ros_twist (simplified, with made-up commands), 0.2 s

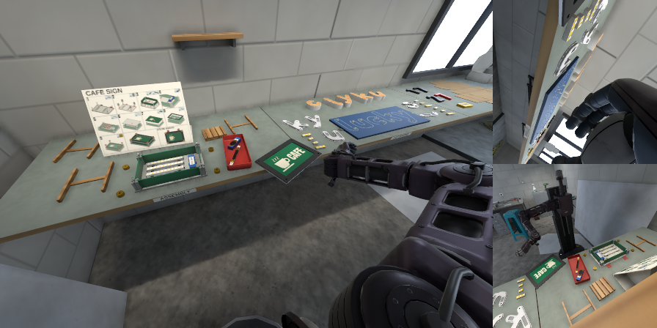R 380 -647 926, -31 -91 -28, 95 -30 -6, 28, tips 12 19 104, 18 60 105, 3 59 105, -10 60 102, -23 62 92. Base. Head -28 42. Camera 124 -43 1349, 66 -34 -67, -47 -89 0

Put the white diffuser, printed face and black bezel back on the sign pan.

twist: {linear: {x: 0.092, y: 0.018, z: 0.053}, angular: {x: -1.38, y: 0.71, z: 0.88}}
gripper: {position: 0.028}
thumb: {thumb_x: 0.000, thumb_y: 0.000, thumb_z: 0.000}
index: {index_x: 0.000, index_y: 0.000, index_z: 0.000}
middle: {middle_x: 0.000, middle_y: 0.000, middle_z: 0.000}
ring: {ring_x: 0.000, ring_y: 0.000, ring_z: 0.000}
little: {little_x: 0.000, little_y: 0.000, little_z: 0.000}
cmd_vel: {linear: {x: 0.000, y: 0.000}, angular: {z: 0.00}}
head: {pan: 0.00, tilt: 0.00}
